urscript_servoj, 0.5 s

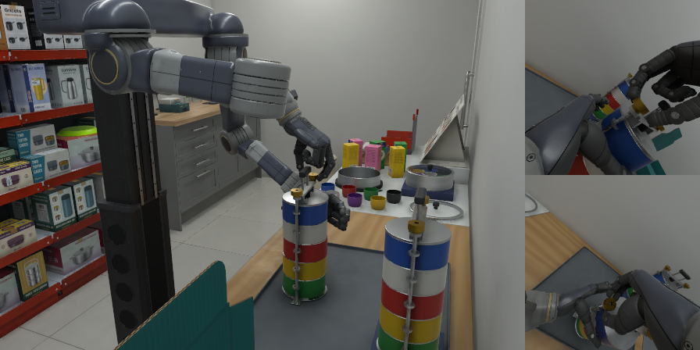R joints 2 83 -96 107 48 -95 104, 380 61 284, -5 -1 -100, 100 3 -5, 27, tips 15 26 124, 24 68 125, 6 68 125, -10 40 65, -22 39 59. L joints 104 28 -135 86 149 -35 -43, 397 17 204, 0 -100 0, -100 0 0, 96, tips 15 23 117, 21 -117 118, 4 -118 119, -12 -118 115, -28 -114 95. Torso joints 779. Base. Camera 660 -882 575, -38 88 -29, 92 39 -2
servoj([0.0339, 1.4429, -1.6766, 1.8733, 0.8408, -1.6597, 1.8110]) # right
rq_move(183) # right
set_thumb([0.015, 0.026, 0.124]) # right
set_index([0.024, 0.068, 0.125]) # right
set_middle([0.006, 0.068, 0.125]) # right
set_ring([-0.010, 0.040, 0.065]) # right
set_little([-0.022, 0.039, 0.059]) # right
servoj([1.8098, 0.4856, -2.3553, 1.5028, 2.5919, -0.6039, -0.7582]) # left
rq_move(0) # left
set_thumb([0.015, 0.023, 0.117]) # left
set_index([0.021, -0.117, 0.118]) # left
set_middle([0.004, -0.118, 0.119]) # left
set_ring([-0.012, -0.118, 0.115]) # left
set_little([-0.028, -0.114, 0.095]) # left
set_torso([0.779])
set_base([0.000, 0.000, 0.0000])

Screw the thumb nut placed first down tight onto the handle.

servoj([0.3132, 1.5099, -1.7049, 1.9267, 1.0010, -1.0695, 0.9209]) # right
rq_move(177) # right
set_thumb([0.014, 0.026, 0.124]) # right
set_index([0.024, 0.069, 0.125]) # right
set_middle([0.006, 0.070, 0.125]) # right
set_ring([-0.010, 0.041, 0.066]) # right
set_little([-0.021, 0.040, 0.059]) # right
servoj([1.8122, 0.4778, -2.3552, 1.4842, 2.5931, -0.6163, -0.7670]) # left
set_index([0.021, -0.118, 0.117]) # left
set_little([-0.028, -0.115, 0.094]) # left
set_torso([0.784])
